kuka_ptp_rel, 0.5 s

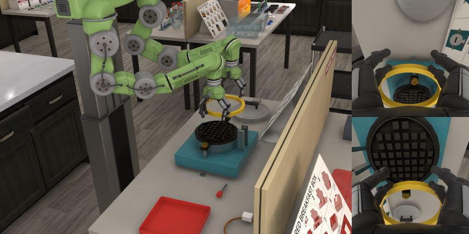R joints -38 -10 73 45 127 138 -14, 426 70 192, 0 -2 -100, -100 1 0, 80, tips 18 -48 146, 18 48 147, -18 48 147, -18 -48 147. L joints 16 -35 85 58 127 139 -69, 426 294 193, 0 0 -100, 100 0 0, 79, tips 18 48 147, 18 -47 147, -18 -49 146, -18 48 147. Torso joints 834. Base. Camera 1061 -1465 1092, -42 77 -48, 89 44 -7

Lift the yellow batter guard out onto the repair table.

R: PTP_REL {A1 -9.52, A2 8.95, A3 -8.35, A4 -2.18, A5 1.98, A6 -2.80, A7 11.50}
R: GRIP(80.6)
R: SET_middle({middle_x 0.0, middle_y -0.6, middle_z -1.0})
L: PTP_REL {A1 13.08, A2 -1.17, A3 0.99, A4 -1.74, A5 2.57, A6 -3.61, A7 -10.51}
L: GRIP(79.6)
SET_torso({t1 -2.1})
